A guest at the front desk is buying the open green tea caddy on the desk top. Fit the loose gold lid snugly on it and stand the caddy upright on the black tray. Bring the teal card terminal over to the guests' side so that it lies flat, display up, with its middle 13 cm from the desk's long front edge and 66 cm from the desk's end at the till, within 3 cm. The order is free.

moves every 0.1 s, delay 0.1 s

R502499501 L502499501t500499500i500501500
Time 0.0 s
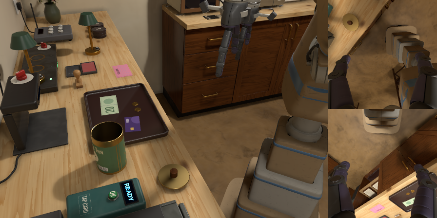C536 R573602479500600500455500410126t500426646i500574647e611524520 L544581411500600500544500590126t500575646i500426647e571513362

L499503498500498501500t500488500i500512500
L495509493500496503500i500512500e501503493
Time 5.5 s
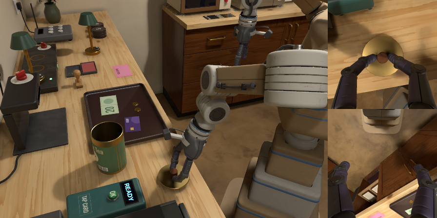C536 R573617479500600500455500410126t500426646i500574647e606544521 L510653379463593494484500599021t500519646i500481647e555557343

Lt500490496i500516494
Lt500478489i500530484
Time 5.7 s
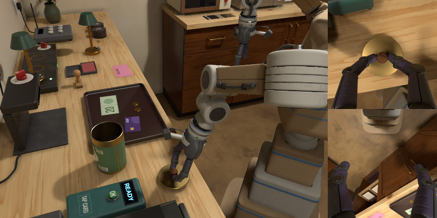C536 R573617479500600500455500410126t500426646i500574647e606544521 L510653379463593494484500599019t500519646i500483647e555557343

Lt500469484i500539475
Lt500471484
hold
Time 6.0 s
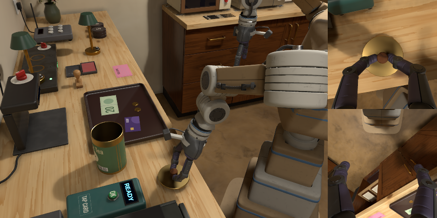C536 R573617479500600500455500410126t500426646i500574647e606544521 L510653379463593494484500599015t500516645i500485646e555557343

hold
L501490500t500472485
L501479501
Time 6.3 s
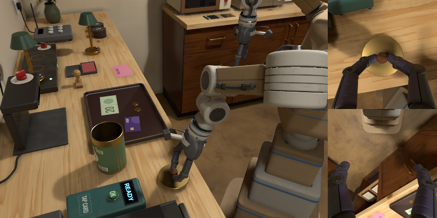C536 R573617479500600500455500410126t500426646i500574647e606544521 L510653379463593494484500599015t500516645i500485646e555557343

L498464502t500474487i500536479
L495453503t500480491i500529485
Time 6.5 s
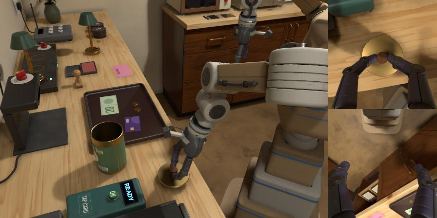C536 R573617478500600500455500410126t500426646i500574647e606544521 L510649379463593494484499599015t500516645i500485646e557555343

L488448505t500486494i500521491
L481449507499501500500t500483493i500525488
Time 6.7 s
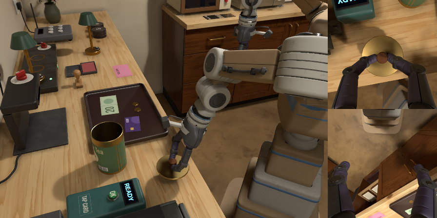C536 R573617478500600500455500410126t500426646i500574647e606544521 L509643379463593494484499599015t500516645i500485646e560551343

L471454509499502500500t500479491i500529485
L464462512500503501500t500476489i500533482
